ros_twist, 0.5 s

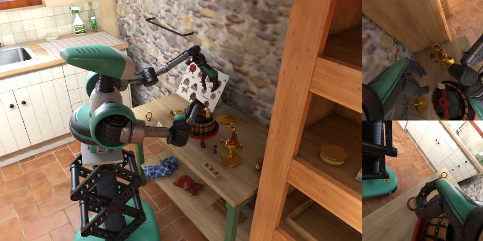R 430 114 848, 0 -1 -100, -70 71 -1, 33, tips 15 22 124, 24 70 125, 6 70 125, -10 42 56, -22 41 51. L 598 108 1102, 0 1 -100, -68 74 1, 29, tips 15 -25 125, 24 -69 125, 7 -69 125, -10 -40 66, -22 -39 60. Base. Camera -2 -1305 1889, 25 80 -55, 95 -30 -1

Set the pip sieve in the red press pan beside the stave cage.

right_twist: {linear: {x: -0.001, y: 0.000, z: -0.005}, angular: {x: 0.00, y: 0.00, z: 0.00}}
right_gripper: {position: 0.018}
right_thumb: {thumb_x: 0.000, thumb_y: 0.000, thumb_z: 0.000}
right_index: {index_x: 0.000, index_y: 0.000, index_z: 0.000}
right_middle: {middle_x: 0.000, middle_y: 0.000, middle_z: 0.000}
right_ring: {ring_x: 0.000, ring_y: 0.000, ring_z: 0.000}
right_little: {little_x: 0.000, little_y: 0.000, little_z: 0.000}
left_twist: {linear: {x: 0.000, y: 0.000, z: 0.000}, angular: {x: 0.00, y: 0.00, z: 0.00}}
left_gripper: {position: 0.029}
left_thumb: {thumb_x: 0.000, thumb_y: 0.000, thumb_z: 0.000}
left_index: {index_x: 0.000, index_y: 0.000, index_z: 0.000}
left_middle: {middle_x: 0.000, middle_y: 0.000, middle_z: 0.000}
left_ring: {ring_x: 0.000, ring_y: 0.000, ring_z: 0.000}
left_little: {little_x: 0.000, little_y: 0.000, little_z: 0.000}
cmd_vel: {linear: {x: 0.000, y: 0.000}, angular: {z: 0.000}}
